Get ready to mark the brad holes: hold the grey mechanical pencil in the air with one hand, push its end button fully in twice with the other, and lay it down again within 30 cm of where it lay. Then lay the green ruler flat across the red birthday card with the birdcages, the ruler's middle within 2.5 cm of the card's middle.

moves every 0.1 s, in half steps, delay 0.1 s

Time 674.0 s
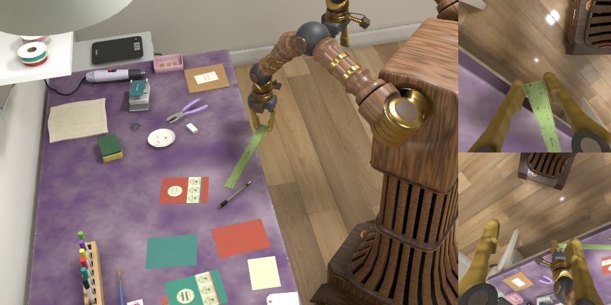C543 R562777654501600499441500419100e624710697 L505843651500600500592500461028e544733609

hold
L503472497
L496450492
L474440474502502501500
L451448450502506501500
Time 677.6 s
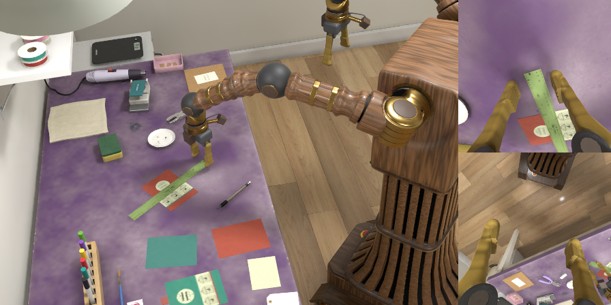C543 R562777653501600499441500419100e624710697 L455834607502600502563501423054e517740575

L494486457499546504505
L493490458501546506500
L493492458501546506504
L493494458499546504500
L493494458499546504504
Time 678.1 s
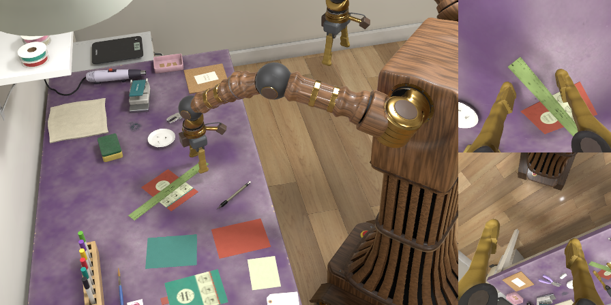C543 R562777653501600499441500419100e624710697 L452832599499600503535503406063e515737569

L491494460499546504500e485540477
L490496458501546506500e483540476
L490498458499546504500
L489500460499546504504
L490500461499546504500
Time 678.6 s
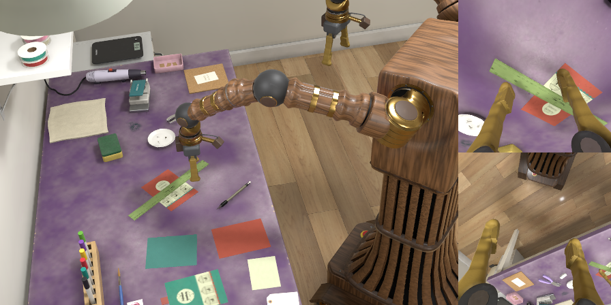C543 R562777653501600499441500419100e624710697 L450832592497600503505503400070e514737562

L489502460499546504500
L487502462501544506500
L486504463501544506500
L485506465501546506500
L485506465499546504500
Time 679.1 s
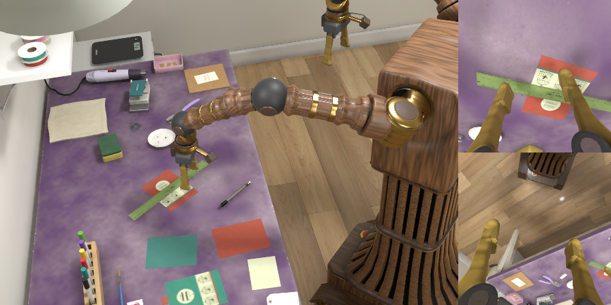C543 R562777653501600499441500419100e624710697 L446834584495600505469503405071e512740554

L485508465499546504500
L485506465499546504500
L486508463499546504500
L485508465501544506500
L489514468501540506500
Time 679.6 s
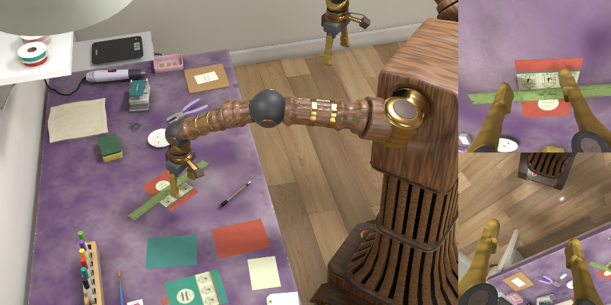C543 R562777653501600499441500419100e624710697 L441836578494600506442502419071e511744550

L493520474500532503500
L499526482500520503500
L504528488
L507520495
hold
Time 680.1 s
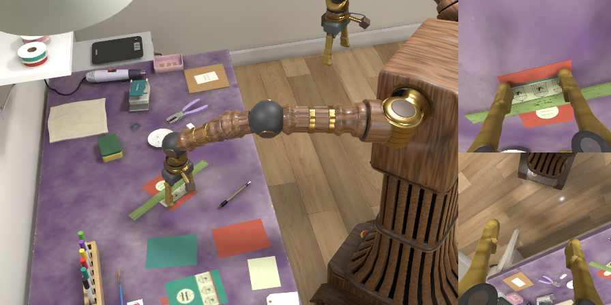C543 R562777653501600499441500419100e624710697 L439841574494599508428501430071e510750548

L510506498
hold
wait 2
L515504497500492500500
L521504499500482500500
L530504501500470500500
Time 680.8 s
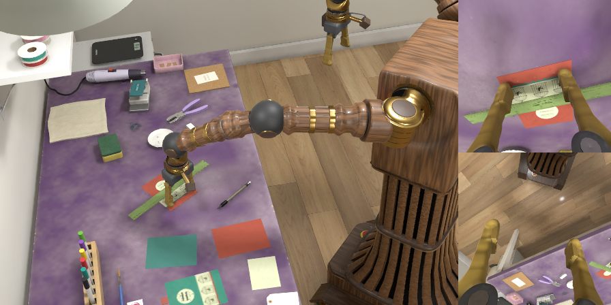C543 R563777653501600499441500419100e624710697 L439841575493599508429500430071e510750548

L536502500498464499500
L539504503498458499500
L539504506500456500500
L539504509500456500500
L538504510500456500500
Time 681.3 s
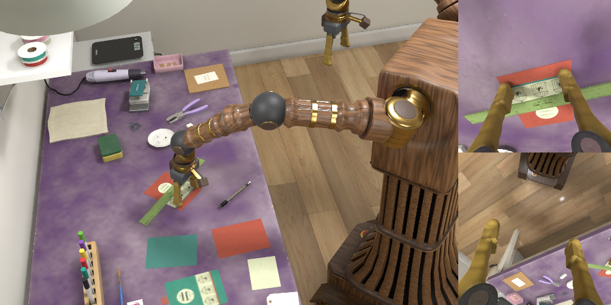C543 R562777653501600500441500419100e624710697 L444841576491599506448500415071e511743548

L537504512500456500500
L536504513500456500500
L534504515500456500500
L533504516498458499500e499514543
L527504514500462500500e497520539
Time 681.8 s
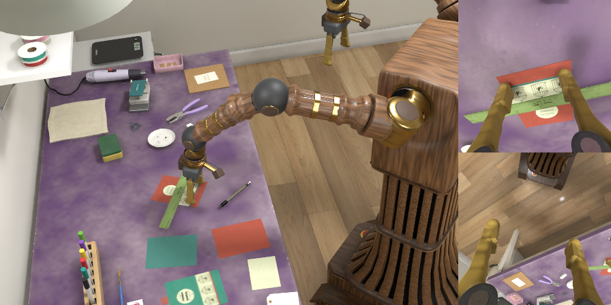C543 R562777653501600500441500419100e624710697 L451841579489599503479500402071e514735554

L524504512500470500500
L516504505500480500500
hold
hold
hold
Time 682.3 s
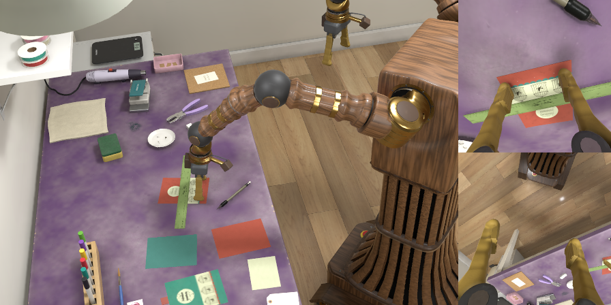C543 R563777653501600500441500419100e624710697 L454841581489599501495500400071e514734557

L506478499
L508450499500500500509
L520416498500500500500
L538396497500500500520
L561390495
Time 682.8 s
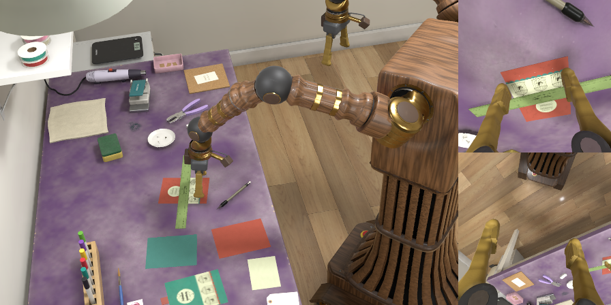C543 R562777654501600499441500419100e624710697 L455835581489599501495501400080e516729556

L575394493500500500510
L575408493
L563426495
L542454495
hold
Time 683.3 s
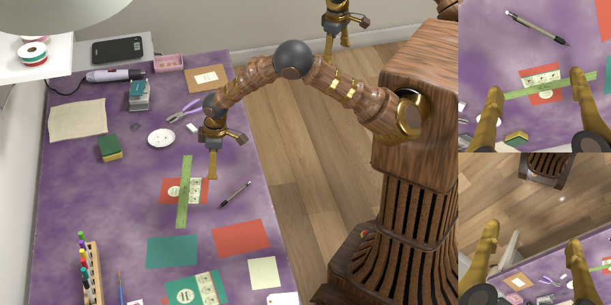C543 R562777653501600499441500419100e624710697 L467815581489599502495501400100e528709552

L510492498
hold
hold
hold
hold
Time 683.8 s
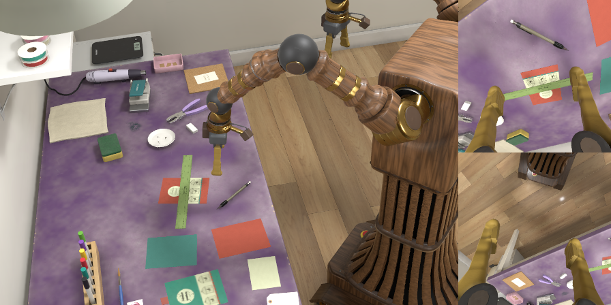C543 R562777653501600500441500419100e624710697 L470812580489599501495501400100e530707551

hold
hold
hold
hold
hold
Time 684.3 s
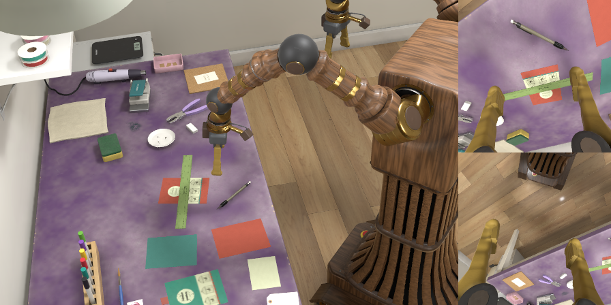C543 R562777653501600500441500419100e624710697 L470812581490599501495501400100e530707552

done
